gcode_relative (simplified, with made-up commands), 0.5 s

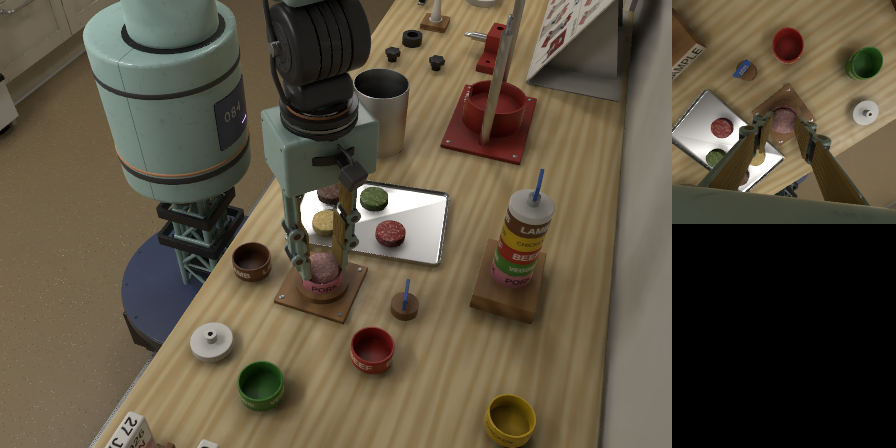R 483 -388 72, 0 0 -100, -71 -70 0, 44. Camera 702 -941 734, -24 66 -71, 94 34 1

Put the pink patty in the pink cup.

G91 G1 X-0.1 Y0.1 Z-5.5 A0.0 B0.0 C0.0 S66.2
